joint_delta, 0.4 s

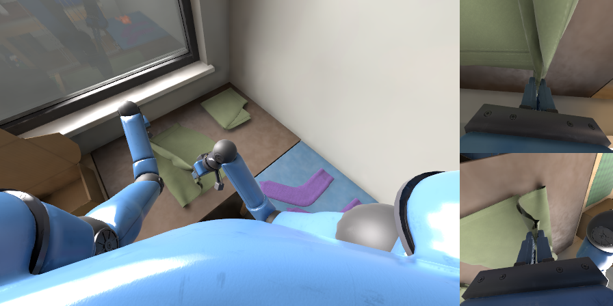R joints -40 7 126 25 -108 22, 342 124 164, 2 54 -84, -53 72 45, 10. L joints 19 29 84 -10 -98 14, 613 440 100, 20 26 -95, -59 80 10, 8. Torso joints 652. Base. Camera 97 -1 761, 50 -2 -87, -4 -100 0

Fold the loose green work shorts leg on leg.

R475500501501497498495 L535472548502481491496 B508506472
